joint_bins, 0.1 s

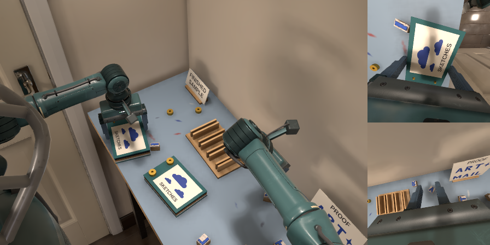R joints 81 51 -88 103 -130 84 87, 557 -293 172, 48 -29 -83, -52 -85 -1, 33. L joints 61 20 -63 60 59 -89 -102, 572 162 35, 0 0 -100, -69 72 0, 104. Torso joints 459. Base. Camera -27 -390 978, 56 33 -76, 47 -88 -4

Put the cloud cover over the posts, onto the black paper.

128 128 128 128 128 128 128 76 128 128 128 128 128 129 126 255 128 128 128 128
